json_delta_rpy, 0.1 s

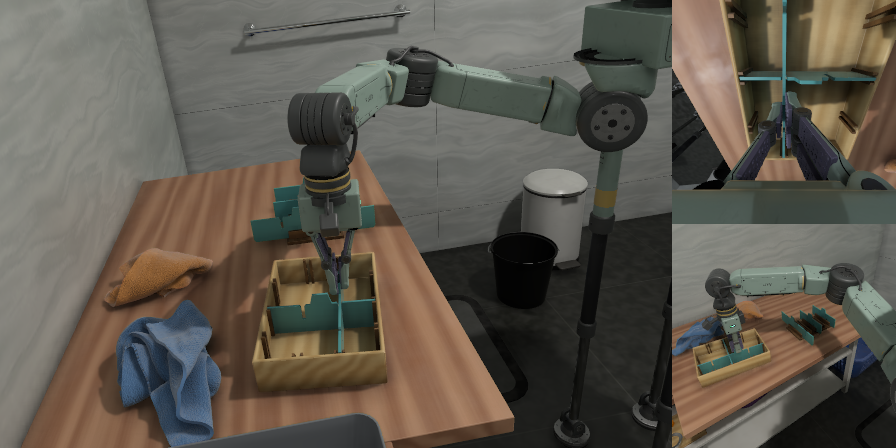R 767 154 73, 0 0 -100, 98 -21 0, 3. Camera 872 850 517, -14 -88 -45, -97 20 -10

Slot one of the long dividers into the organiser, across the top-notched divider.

{"arm": {"position": {"x": 0.0, "y": 0.0, "z": -2.0}, "grip": 0.11}}
